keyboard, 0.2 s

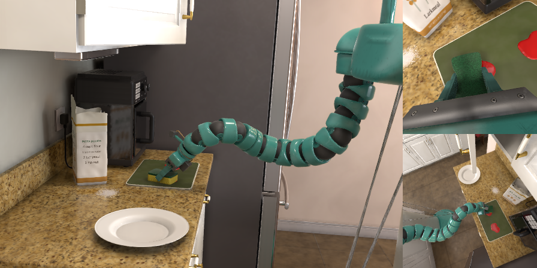R -114 518 1599, -61 75 26, 39 0 92, 52. Camera 545, 1 22 98, 100 -5 0

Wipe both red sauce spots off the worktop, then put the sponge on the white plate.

> d8 w21 x1
